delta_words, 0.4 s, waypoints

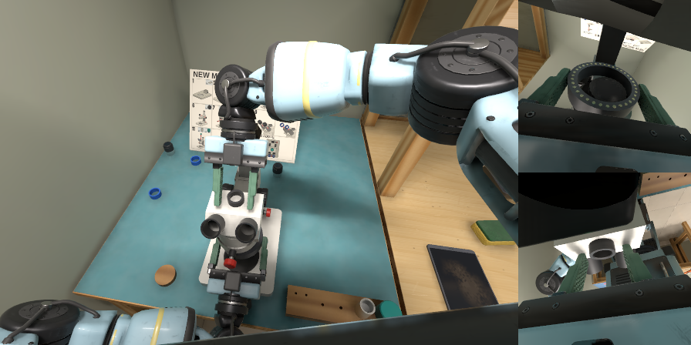R -48 379 278, -8 81 -59, 99 0 -14, 53. L -41 532 274, 12 -22 97, -99 3 13, 99. Base. Head -6 47. Camera 647, 0 73 68, 100 0 0

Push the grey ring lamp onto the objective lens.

R down 5 near 1 tipaway 0 open 1 L right 1 up 13 away 7 tipaway 1 close 9 B500500500
